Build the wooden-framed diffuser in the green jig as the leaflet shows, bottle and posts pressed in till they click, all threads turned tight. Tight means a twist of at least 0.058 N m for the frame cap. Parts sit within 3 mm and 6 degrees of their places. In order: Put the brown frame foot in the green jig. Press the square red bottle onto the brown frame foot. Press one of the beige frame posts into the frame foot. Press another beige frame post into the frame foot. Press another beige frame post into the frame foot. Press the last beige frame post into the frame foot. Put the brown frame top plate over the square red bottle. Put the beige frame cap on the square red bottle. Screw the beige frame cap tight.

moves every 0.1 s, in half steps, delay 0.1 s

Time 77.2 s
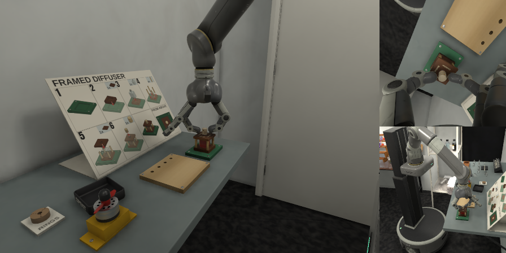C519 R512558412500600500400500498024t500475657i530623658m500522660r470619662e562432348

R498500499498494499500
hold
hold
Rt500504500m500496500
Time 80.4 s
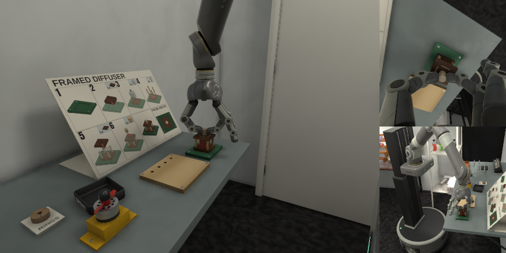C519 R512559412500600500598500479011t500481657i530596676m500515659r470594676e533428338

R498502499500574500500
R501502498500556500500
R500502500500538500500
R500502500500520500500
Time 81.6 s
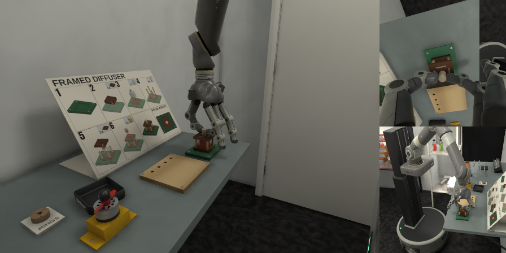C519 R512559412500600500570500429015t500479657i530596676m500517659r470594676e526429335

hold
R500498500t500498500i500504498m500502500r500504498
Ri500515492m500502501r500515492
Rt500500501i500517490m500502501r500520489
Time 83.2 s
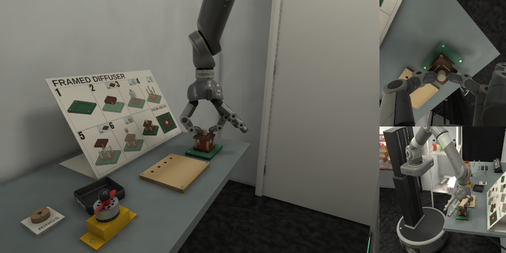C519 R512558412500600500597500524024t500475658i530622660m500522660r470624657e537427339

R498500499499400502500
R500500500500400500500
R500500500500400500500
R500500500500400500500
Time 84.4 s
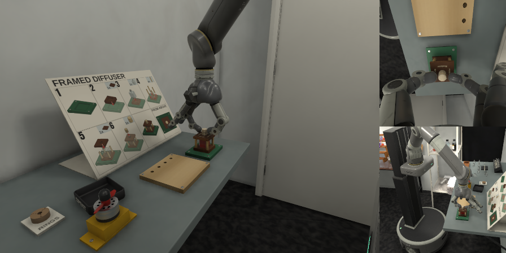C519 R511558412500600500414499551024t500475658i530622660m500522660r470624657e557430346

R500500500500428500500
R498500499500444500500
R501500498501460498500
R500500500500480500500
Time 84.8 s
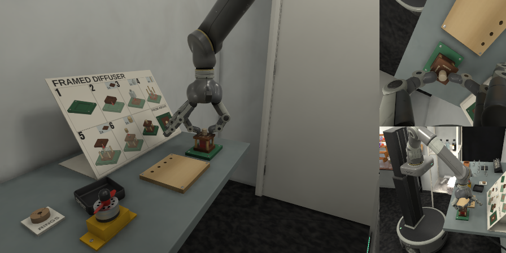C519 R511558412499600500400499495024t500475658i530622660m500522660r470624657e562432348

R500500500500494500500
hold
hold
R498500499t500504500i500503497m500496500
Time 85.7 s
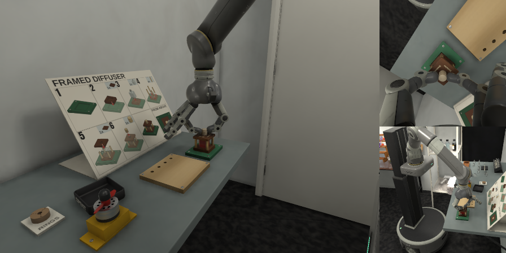C519 R511558412500600500401500486015t500480658i530621660m500518661r470624657e562433349

Rt500508495i500498502m500485491r500494505
R500502500498504499500t500512493i500494505m500481488r500493506
R500502500498518499500t500511494i500492506m500483490r500492506
R500502500500536500500t500512494i500491507m500482490r500492506
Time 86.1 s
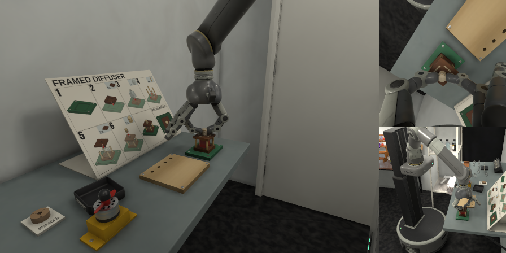C519 R511559412500600500401500489012t500480657i530618663m500515659r470618662e562433349

R500502500500556500500i500493505r500492506
R500502500500572500500i500493505r500492505
R500502500500586500500i500496503r500492505e481492493
R500502500500596500500i500497502r500492505
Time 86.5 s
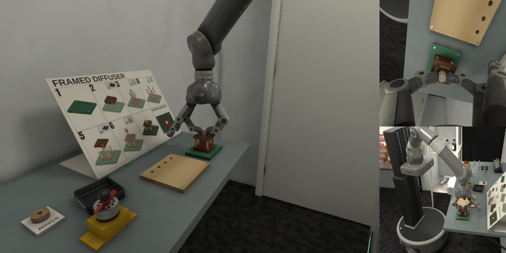C519 R511559412500600500407500536012t500481656i530609670m500515658r470608669e558432348

R500502500500598500500i500499500r500492505
R500502500501598498500r500492504
R500502500500600500500
R500502500500600500500e475496491
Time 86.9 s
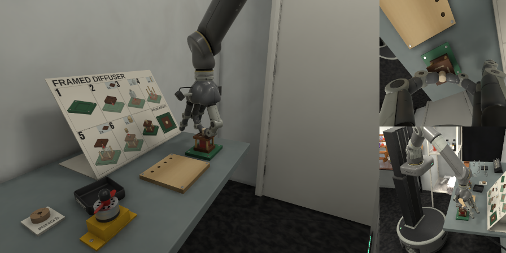C519 R511559412500600500458500591012t500481656i530602674m500515658r470598675e552430346

R500502500500598500500r500497501
R500502500500598500500
R501502498500600500500
R500502500500600500500
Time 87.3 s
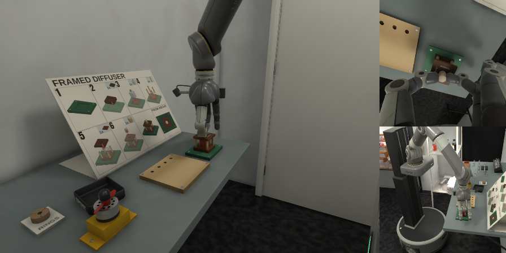C519 R512559412500600500534500594012t500481656i530601674m500515659r470595676e546428343

R500502500500600500500
R500504500500598500500
R500504500500594500500e475502493
R500504500500586500500
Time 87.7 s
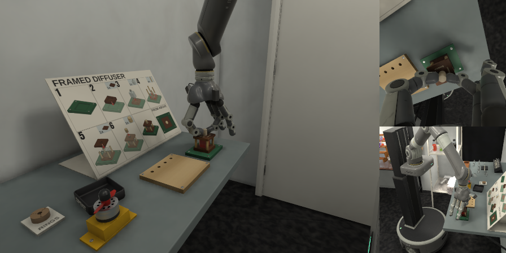C519 R512559412500600500590500543012t500481656i530601674m500515658r470595676e538428340

R500504500500572500500
R498506499500558500500
R500506500500546500500
R500504500500538500500
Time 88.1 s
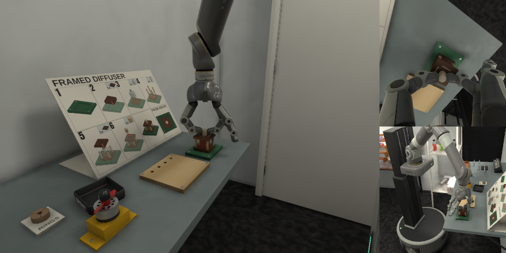C519 R512560412500600500600500491012t500481656i530601674m500516658r470595676e533428338

R500504500500536500500
R501504498500536500500
R501504498500536500500
R500504500499536502500
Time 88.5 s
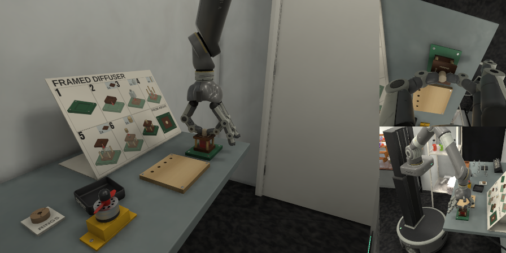C519 R512560412500600500593500463012t500481656i530601674m500516659r470595676e530428337

R500504500499536502500
R500504500498536499500
R499504497498536499500
R499504497500532500500e494502498
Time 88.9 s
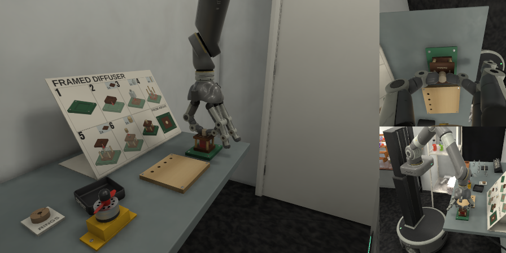C519 R512560412500600500579500439011t500481656i530601674m500515659r470595676e527429336

R501504498500520500500
hold
hold
R500502500t500509496i500505497m500486493
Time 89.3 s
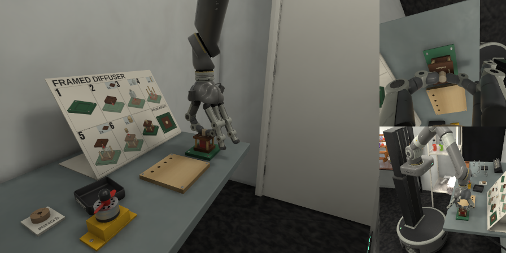C519 R512560412500600500571500429011t500481656i530601674m500515659r470595676e526430336

Rt500503499i500502499m500495498
R500500500t500499500i500501500m500501500
R501498498t500498500i500499500m500502500
R501496498t500497500m500502500
R500494500t500496500i500498502m500503500
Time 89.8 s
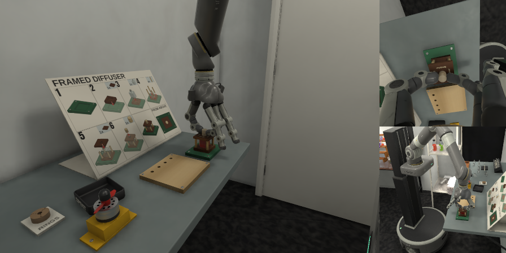C519 R512559412500600500571500429015t500479657i530601674m500517659r470595676e526429335

R500484500t500490501i500510494m500510500r500514493
R500470500i500516489m500509501r500520489
R503452499t500495501i500518488r500522486
R508440496i500514489r500515489
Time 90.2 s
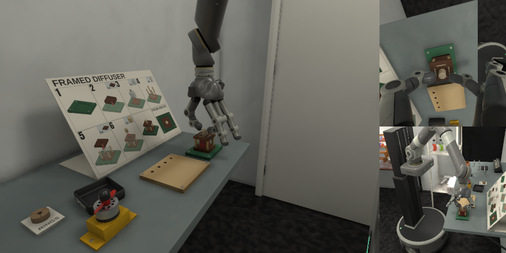C519 R512556412500600500571500429030t500472657i530609669m500525659r470606670e527428334

R521432488i500509492r500510492
R535432478i500505495r500506495
R549440470500500500500i500503497r500504497
R554452468
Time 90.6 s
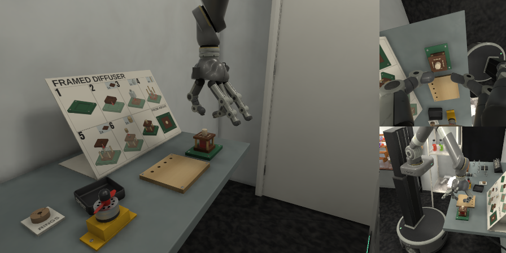C519 R516541409500600500571500429034t500470658i530622658m500527660r470622659e531419327

R547466474r500501499
R534478482
R516490491
Rr500503497
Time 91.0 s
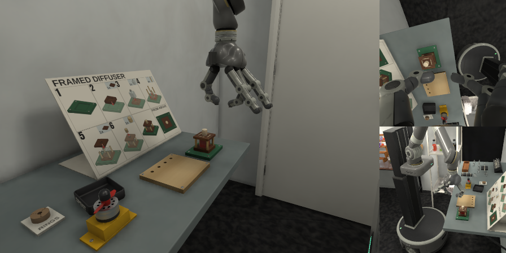C519 R526533403500600501571501429034t500470658i530624657m500527660r470623659e537412319

hold
R500500500
hold
hold
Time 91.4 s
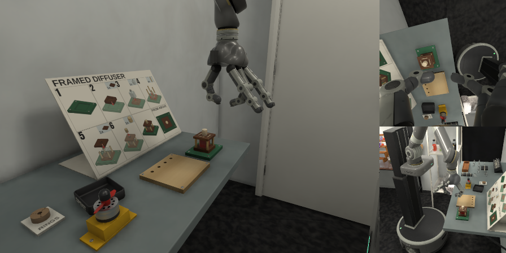C519 R527533403500600500571500429034t500470658i530624657m500527660r470622659e538412319

hold
hold
hold
hold
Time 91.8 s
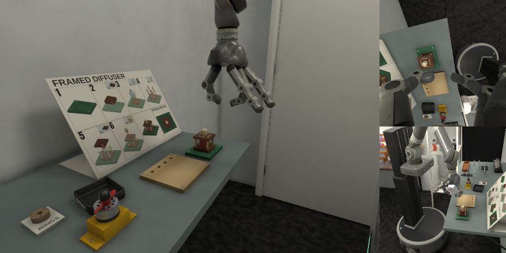C519 R527533403500600500571500429034t500470658i530624657m500527660r470622659e538412319

hold
hold
hold
hold
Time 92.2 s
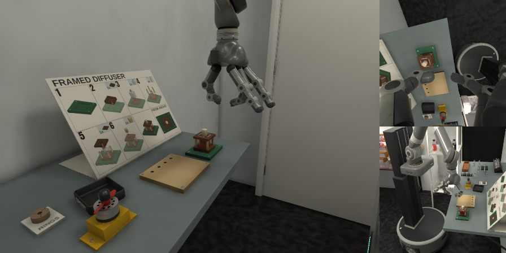C519 R527533403500600500571500429034t500470658i530624657m500527660r470622659e538412319

done
